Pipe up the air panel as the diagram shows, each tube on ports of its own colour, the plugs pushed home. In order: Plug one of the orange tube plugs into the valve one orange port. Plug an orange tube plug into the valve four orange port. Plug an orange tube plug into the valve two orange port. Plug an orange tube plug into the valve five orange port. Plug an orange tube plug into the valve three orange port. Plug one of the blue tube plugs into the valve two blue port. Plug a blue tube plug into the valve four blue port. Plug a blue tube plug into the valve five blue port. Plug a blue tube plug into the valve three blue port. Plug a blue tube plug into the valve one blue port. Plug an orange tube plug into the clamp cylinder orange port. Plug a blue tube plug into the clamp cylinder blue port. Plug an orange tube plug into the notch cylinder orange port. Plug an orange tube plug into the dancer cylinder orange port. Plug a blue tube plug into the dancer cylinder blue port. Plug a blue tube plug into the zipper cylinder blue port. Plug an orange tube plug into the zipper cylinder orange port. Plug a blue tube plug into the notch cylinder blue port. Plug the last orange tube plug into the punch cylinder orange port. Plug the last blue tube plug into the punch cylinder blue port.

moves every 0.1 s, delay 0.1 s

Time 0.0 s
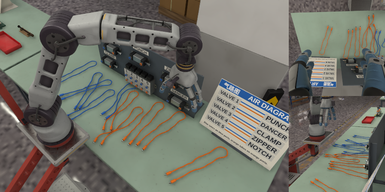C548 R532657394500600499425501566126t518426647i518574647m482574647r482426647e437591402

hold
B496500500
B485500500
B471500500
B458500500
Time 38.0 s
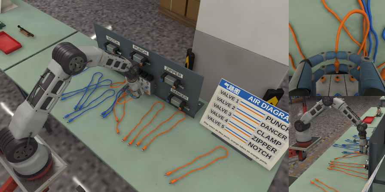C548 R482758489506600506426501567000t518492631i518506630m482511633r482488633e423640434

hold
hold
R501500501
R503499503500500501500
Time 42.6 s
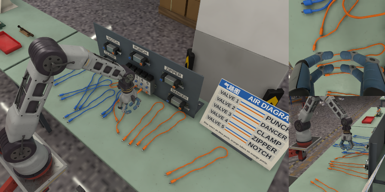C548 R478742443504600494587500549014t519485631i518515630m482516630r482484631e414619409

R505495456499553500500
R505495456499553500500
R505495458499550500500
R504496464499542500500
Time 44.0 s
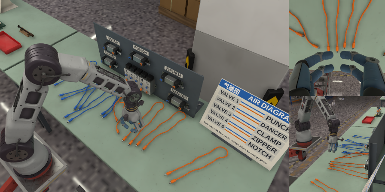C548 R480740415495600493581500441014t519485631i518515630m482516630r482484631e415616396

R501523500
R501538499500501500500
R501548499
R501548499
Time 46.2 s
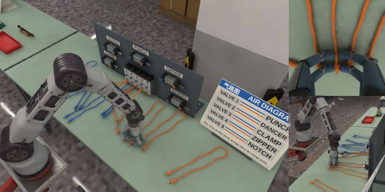C548 R481770415496600492581499441010t519487630i518513630m482512629r482487630e432630402

Rt500506497i500489494r500513493
Rt500503499i500494498
Rt500502500i500496499m500488495r500512494
Rt500501500i500497499m500490496r500511494
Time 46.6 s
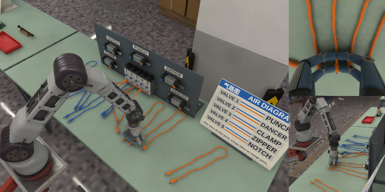C548 R481770415496600492581499441000t519493627i518505626m482511628r482488630e433631402

Rt500504499i500494498m500487495r500515493
Rt500505498i500493497m500486494r500515492
hold
Rt500505498i500492496r500516492
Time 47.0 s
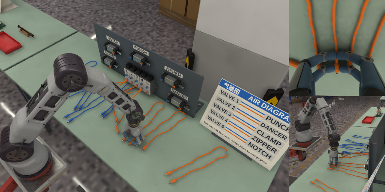C548 R481770415495600493581499441000t519493627i518505627m482511629r482488630e433631402

Rm500485493r500516491
hold
Rt500506497i500492495r500517491
hold
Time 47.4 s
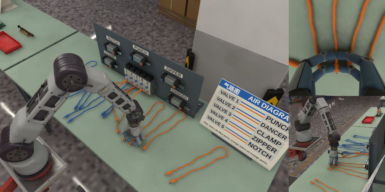C548 R481770415495600493581499441000t519494628i518505628m482511629r482488631e433631402

hold
hold
Ri500491495r500517490
R500502501
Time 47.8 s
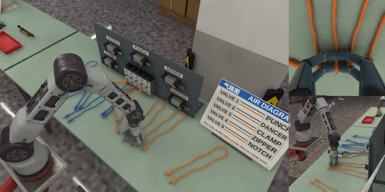C548 R481770415495600493581499441000t519494628i518505628m482511628r482487631e432630402

R500500501
R500492500
R500480500
R500476500m500485493r500518489
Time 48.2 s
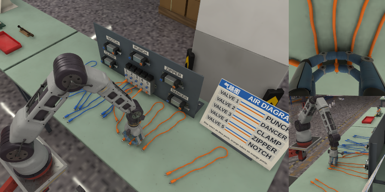C548 R481768415495600493581500441000t519494628i518505628m482510629r482487632e430628401

R500482500
R500490500m500485492
R500496500t500504498i500494497m500488494r500515491
Rt500499500i500501500m500494497r500509495
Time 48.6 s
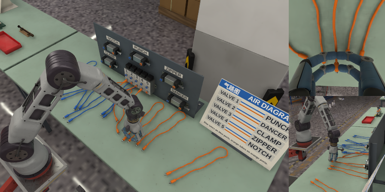C548 R481761415495600493581500441000t519494628i518505628m482510631r482487632e427625400

Rt500498501i500503501m500496498r500506496
Rt500498501m500496498
hold
Rt500502499i500497498m500495497r500506497
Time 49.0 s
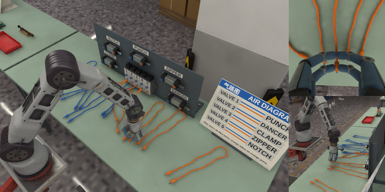C548 R481761415495600493581500441000t519492629i518507629m482508630r482491630e427625400

R500501500t500506497i500491495m500491495r500509495
R500503500t500500501i500501502m500500502r500500502
R500509500t500502502i500499503m500498502r500502502
R500516500t500499500i500501501m500499500r500501500
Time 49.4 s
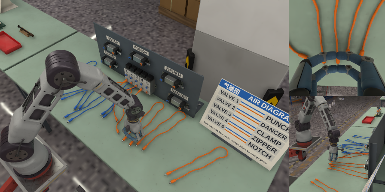C548 R481761415495600493581500441000t519493629i518506628m482506629r482494629e428626400

R500517500t500501499i500498499m500497498r500503498
R500514500t500505497i500492496m500492495r500508495
R500509500i500492496m500491495r500509495
R500505500m500492496r500508496
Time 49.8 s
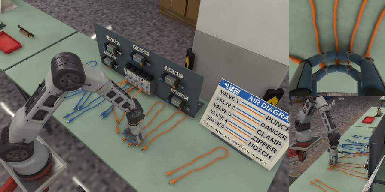C548 R481768415495600493581500441000t519493630i518506629m482506630r482494630e431629401

R500502500t500502498i500497497m500496497r500504497
R500502500t500495500i500504500m500504500r500497500
R500502500t500490500i500511501m500511501r500490501
Rt500489501i500512502m500513502r500488502
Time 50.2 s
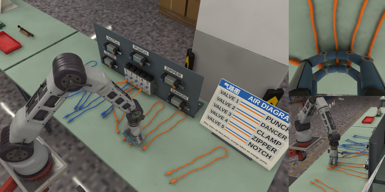C548 R481769415495600493581500441000t519493630i518506629m482506629r482494629e432630401

Rm500512503
R500501500m500509503r500495500
Ri500501500r500499500
Rt499500500m500500501
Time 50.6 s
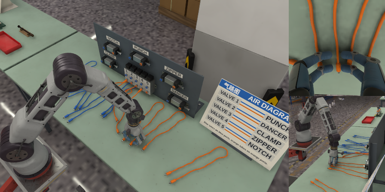C548 R481769415495600493581500441019t519482631i518517631m482518631r482482631e432630401

R500500500t499501500m500498500r500501500
hold
R500501500t500501500m500498499
R500502500
R500503500
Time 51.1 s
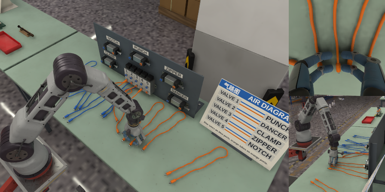C548 R481770415495600493581500441018t518483631i518517631m482518631r482483631e432630401

R500503500
R500503500
Rm500500501
hold
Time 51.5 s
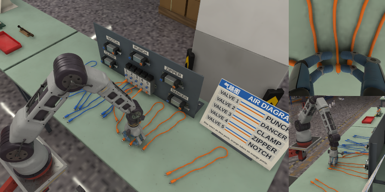C548 R481770415496600493581499441017t518483631i518516630m482517630r482483631e432630401

Ri500501501
hold
Ri500501502m500501502
Rt500501500
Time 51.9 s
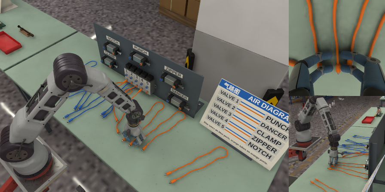C548 R481770415496600493581499441017t518483631i518516630m482516630r482483631e432630402

R500502499500499499500i500499500m500499500r500502499
R500501498499498497500t500503498i500496498m500496498r500505498
R500502498499498496500t500505497i500493496m500493496r500508496
R501503499500498496500t500500501i500501501m500501501r500500501
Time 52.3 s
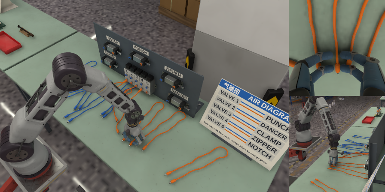C548 R481770414499600491582496442013t518485630i518514629m482514629r482486629e432630402

Rt500499502i500502502m500502502
R500502500i500504503m500504503
Rt500499500i500503502
R500502500500500500500
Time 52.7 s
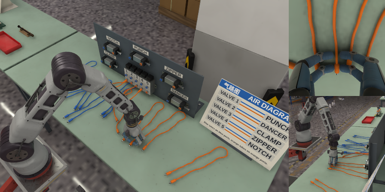C548 R482770414503600491582493444013t518485631i518514630m482515630r482485631e431629402

hold
Ri500502501
Rt500501500i500501501r500501500
Rt500505500i500496500m500497500r500504500
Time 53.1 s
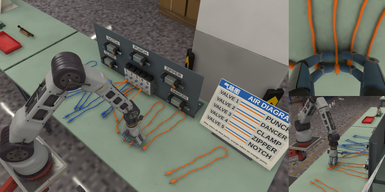C548 R482770414503600491582493444014t518485630i518515631m482515630r482485631e431629402

Rt500502499i500498499m500498499r500502499
Rt500504498i500493497m500493497r500507497
Rt500507496i500488494m500489494r500512493
Rr500511494
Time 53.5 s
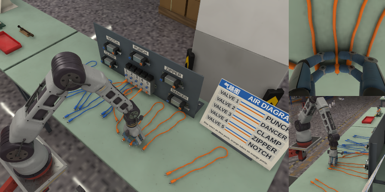C548 R482771414503600491582493444006t518489629i518511629m482512629r482488630e431629402

Ri500491496m500489495r500512494
Rt500503499i500495498m500491497r500510496
Rm500491496r500510495
Rt500506497i500491495m500487493r500514492
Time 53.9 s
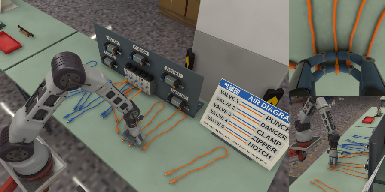C548 R482770414503600491582493444000t518491629i518507628m482511629r482488630e431629402

Rt500507496i500490494m500486492r500515491
R499501500i500489494
R499499499m500485492
R500490499500500501500t500507496r500516491
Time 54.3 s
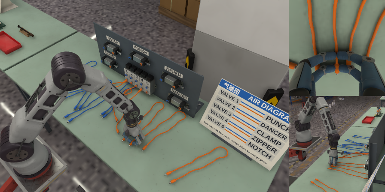C548 R482770414503600491582493444000t518492629i518508629m482511629r482488630e431629402

R501479500501500503500
R501477500502500503500i500489493
R500483500502500503500t500508495
R500490500
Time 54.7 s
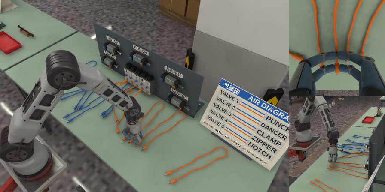C548 R482763414500600493582497444000t518492629i518507629m482511630r482488631e428626400

R500496500i500488493m500484491
Rr500517490
hold
Ri500487492
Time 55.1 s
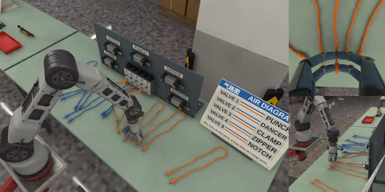C548 R482761414498600494583498444000t518492630i518507629m482511631r482488631e427625399

R500499501500499500500t500513490i500481486m500477484r500524483
R499498503500497500500t500514490i500480485m500475483r500525482
R496493509500489500500r500526482
R493486517500479500500t500514490i500480485
R489480528500467500500i500482487m500474482r500527481
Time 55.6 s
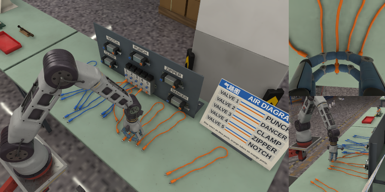C548 R481760416499600493587498450000t518495628i518504628m482511631r482488631e425624400

R486478536500457501500m500474481
R483482541500452501500i500482487
R482488543500450501500
R482493545500449501500t501512492
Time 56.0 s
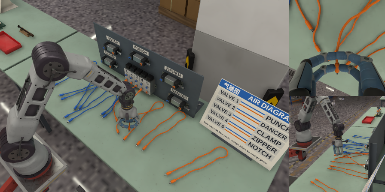C548 R475751431502600493600498508000t518495628i518505628m482512632r482489632e417619405

R482495545501449501500
R482497545501449500500t500509494i500485490m500477484r500523484
R482498545500449500500t500505496i500491494m500482489r500518489
R481498545500449500500t500500498i500497497m500488493r500512493
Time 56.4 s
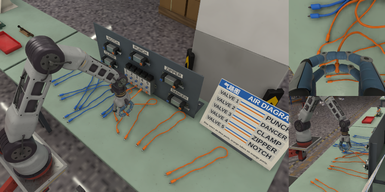C548 R468748451506600496565499576000t519495629i518505628m482512632r482489632e410619413

R482498545500449501500t500497501i500503501m500494497r500506497
R483498545500449501500t500497501
R484500545500450500500i500503501
R489504543501455500500t500503498i500496497m500488493r500512493
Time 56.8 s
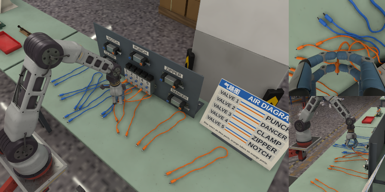C548 R460748471507600500494500600000t519492629i518507629m482512632r482489632e407621422

R496510542501460500500t500510493i500487490m500480486r500520486
R503515540501467500500t500514490i500480485m500474480r500526480
R508518537500475500500t500510494i500486491m500477484r500523484
R513518531500483500500t500505497i500491495m500482488r500518489
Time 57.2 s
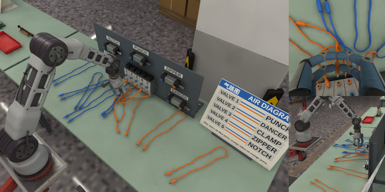C548 R458751490506600504438500578000t519494627i518505627m482512632r482489632e408627432

R515515525501490500500t499500500i500497499m500488493r500512494
R514509517501495500500t500496502i500503502m500500501r500499501
R510505512m500501501
R505502507i500503501r500499500
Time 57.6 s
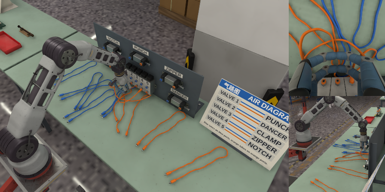C548 R464758501505600505424500566000t518493629i518506628m482506629r482495629e413637440

R502501503t500503498i500496497m500494496r500505496
Rt500510494i500486491m500486490r500514490
Rt500499501i500502502m500500501r500500501
Rt500500503i500501504m500499502r500500503
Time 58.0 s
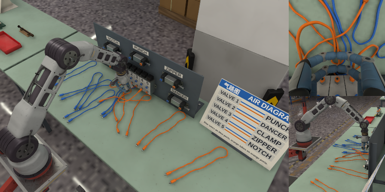C548 R465758503505600505424500565000t518493628i518505627m482506629r482494628e414639441

Ri500501503m500500502
Rt500502501
Rt500504496i500493495m500491494r500509494
Rt500510491i500484488m500482487r500517487
Rt500513489i500480484m500478483r500521483
Rt500508494i500487491m500484489r500515489
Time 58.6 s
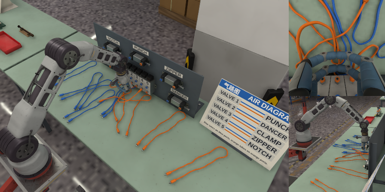C548 R465758503505600505424500566000t518494629i518505628m482505630r482495629e414639441

Rt500503497i500493495m500491494r500509494
Rt500501499i500496497m500494496r500506496
R499499499500502500500t500496500i500502499m500501498r500499498
R497495497500505500500t500491501i500510501m500509500r500491500
R494489493500512500500t500488502i500514503m500513501r500487502
R491483490500521500500t500492502i500511503
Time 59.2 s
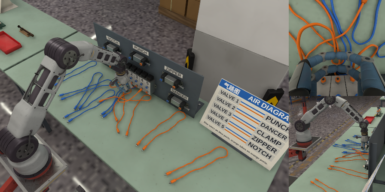C548 R464757502505600505428500570006t518488629i518509628m482509629r482491629e412637439

R487478486500530500500m500506501r500494501
R484477485499538500500t500501500i500501500
R483480487499544500500m500499500r500501500
R484486491500547500500i500499500
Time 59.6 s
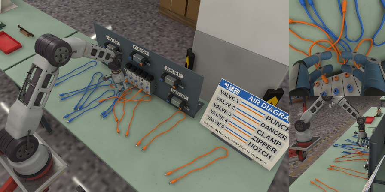C548 R458747496507600502470500596019t518483631i518517631m482518630r482482630e406628434

R485491493500549500500t500501500
R485494495499550500500i500499500m500499500r500501500
R486496497499550500500i500499500
R486496498499551500500r500501500
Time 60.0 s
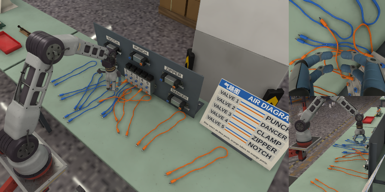C548 R451744493507600497543500590017t518484630i518517631m482517630r482483631e402625433

R486497497500551500500t500501500i500499500m500499500r500501500
R486496497500550500500
R486496497499550500500
R486497497499551500500
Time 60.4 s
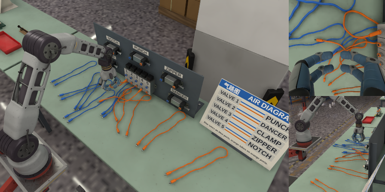C548 R445742492503600493593500536015t518484630i518516630m482516630r482484630e400624433

R486497497500551500500
R486496497500550500500
R487496497500550500500
R487497496499550501500
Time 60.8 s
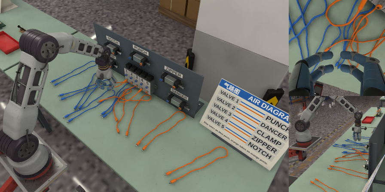C548 R440741491498600493595500470015t518485630i518516630m482516630r482484630e398623432

R487497496499548501500
R488496497500543500500
R490497498500533500500
R494499498500523500500
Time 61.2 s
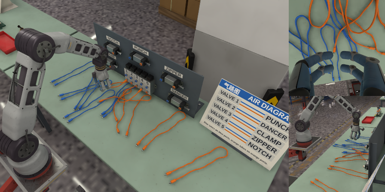C548 R434739489493600496552500415015t518485630i518516630m482516630r482484630e396620429

R497499499500513500500
R499499500500505500500
hold
hold
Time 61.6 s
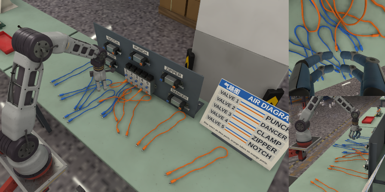C548 R432739489492600498531500405015t518485630i518516630m482516630r482484630e395619428

hold
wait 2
R500503500499499500500
R499509500499498499500
R498524502498494498500
